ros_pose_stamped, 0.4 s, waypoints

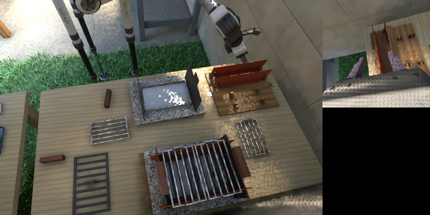R 530 638 157, -1 60 -80, 100 1 -1, 66. Base. Camera 1037 148 824, -42 11 -90, 19 98 3
pose: {position: {x: 0.5298, y: 0.6385, z: 0.1569}, orientation: {x: -0.669, y: -0.672, z: -0.220, w: 0.228}}
gripper: {position: 0.0657}
base: {forward: 0.0000, left: 0.0000, turn_left: 0.000}

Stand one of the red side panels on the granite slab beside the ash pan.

pose: {position: {x: 0.5283, y: 0.6454, z: 0.1553}, orientation: {x: -0.669, y: -0.670, z: -0.224, w: 0.231}}
base: {forward: 0.0002, left: 0.0000, turn_left: 0.000}
